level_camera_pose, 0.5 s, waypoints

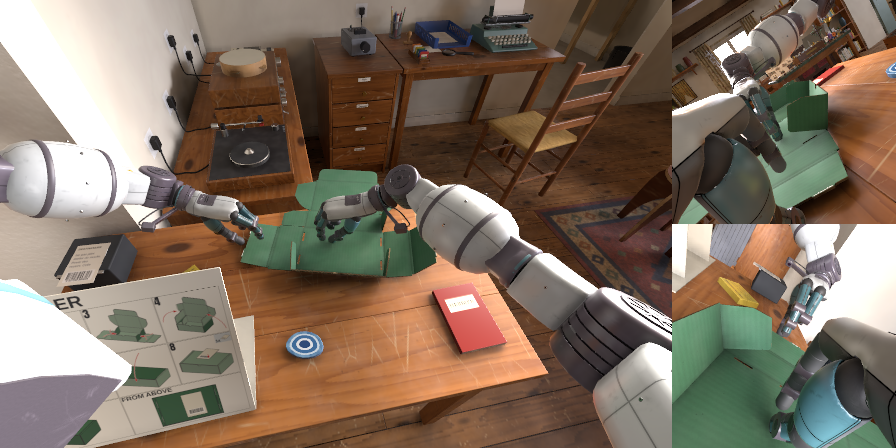R -21 631 516, -34 94 2, -94 -34 7, 0, tips 22 45 153, 24 72 155, 8 54 93. L -236 622 507, 45 89 -3, -89 45 6, 28, tips 22 -25 153, 22 -92 155, 8 -55 93. Base. Head 29 48. Camera 1439, 0 75 66, 100 0 0
R495658379466594502406466507000t500500500i500500500m500500500 L441656377545589497411545506028t500500500i500500500m500500500 B500500500 E500500

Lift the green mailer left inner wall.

R495662379466594502406466507019t496479503 L447655377545589497411545506027i499500500 E499499
